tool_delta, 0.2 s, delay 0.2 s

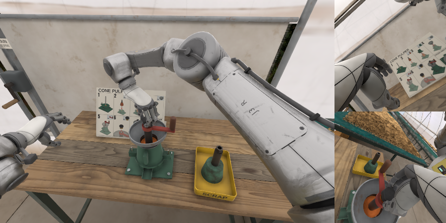R -82 387 480, 0 100 1, 81 1 -59, 33, tips 15 27 134, 25 75 135, 6 76 135, -11 70 132. L -414 416 434, 6 83 55, -9 56 -82, 69, tips 12 -8 134, 25 -94 135, 6 -94 135, -11 -94 131. Base. Head -9 36. Camera 1538, 0 58 81, 100 0 0

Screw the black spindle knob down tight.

R499502501500499598485t504541482i497475491m501486495r500500500 L500500499500500500500t500500500i500500500m500499500r500500500 B500500500
